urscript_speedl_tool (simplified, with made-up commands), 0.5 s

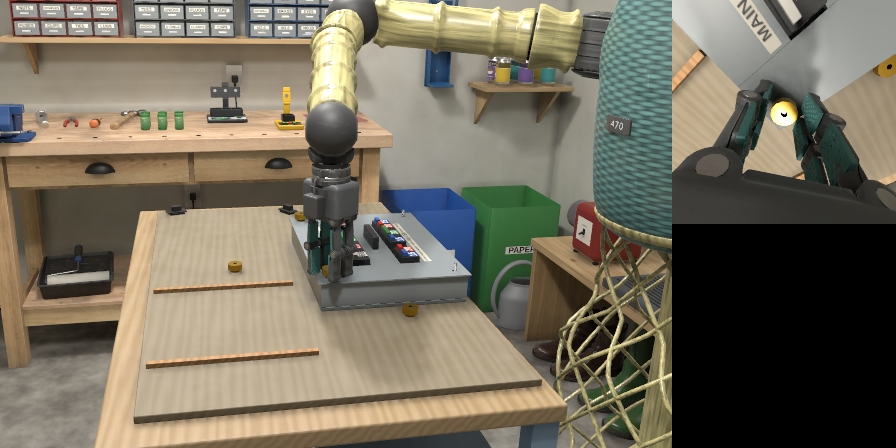R -2 439 1135, 1 100 0, 72 0 -69, 35. Base. Camera 528, 1 31 95, 100 -2 0

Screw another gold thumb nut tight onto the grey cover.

speedl(in_tool([0.001, -0.001, -0.002, 0.00, -0.01, 0.43]), a=5)
rq_move(208)
set_base([0.000, 0.000, 0.000])
